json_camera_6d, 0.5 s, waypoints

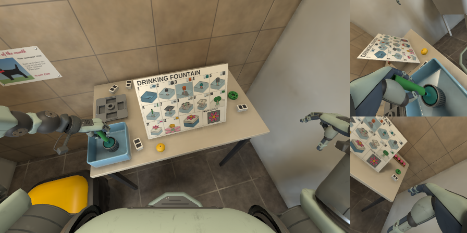R 445 54 488, 0 54 84, 0 -84 54, 81, tips 13 -11 103, 20 89 104, 5 90 105, -8 34 56. L -302 79 627, 0 53 85, -87 42 -26, 12, tips 13 -27 104, 20 -53 105, 5 -50 104, -8 -36 47. Base. Head 0 57. Camera 700, 0 -54 -84
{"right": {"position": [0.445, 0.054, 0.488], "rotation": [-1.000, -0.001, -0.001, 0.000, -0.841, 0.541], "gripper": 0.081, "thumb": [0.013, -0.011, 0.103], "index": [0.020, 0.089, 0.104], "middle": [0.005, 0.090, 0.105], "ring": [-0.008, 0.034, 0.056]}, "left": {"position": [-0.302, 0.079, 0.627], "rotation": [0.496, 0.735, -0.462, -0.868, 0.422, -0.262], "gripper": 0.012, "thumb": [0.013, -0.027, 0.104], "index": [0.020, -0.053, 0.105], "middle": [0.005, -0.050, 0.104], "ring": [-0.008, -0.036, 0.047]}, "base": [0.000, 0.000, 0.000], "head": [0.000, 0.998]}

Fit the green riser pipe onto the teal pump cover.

{"right": {"position": [0.445, 0.054, 0.488], "rotation": [-1.000, -0.001, -0.002, 0.000, -0.841, 0.541], "gripper": 0.081, "thumb": [0.013, -0.010, 0.103], "index": [0.019, 0.089, 0.104], "middle": [0.005, 0.090, 0.105], "ring": [-0.009, 0.034, 0.056]}, "left": {"position": [-0.305, 0.089, 0.644], "rotation": [0.496, 0.721, -0.484, -0.868, 0.434, -0.242], "gripper": 0.000, "thumb": [0.015, -0.038, 0.101], "index": [0.019, -0.044, 0.102], "middle": [0.005, -0.048, 0.103], "ring": [-0.008, -0.036, 0.047]}, "base": [0.000, 0.000, 0.000], "head": [-0.003, 0.997]}
